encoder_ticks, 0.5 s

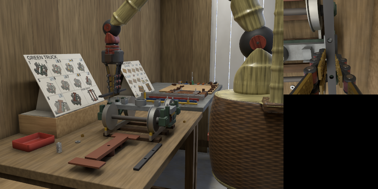R joints 0 20 29 82 0 48 -90, 647 -4 192, 0 0 -100, 100 0 0, 17. Torso joints 259. Base. Camera 62 1103 364, 37 -92 -16, -93 -37 -1
2054,2275,2381,2984,2048,2597,1020,17,259,0,0,2048

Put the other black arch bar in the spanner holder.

2059,2315,2360,2936,2048,2626,1015,10,259,0,0,2048
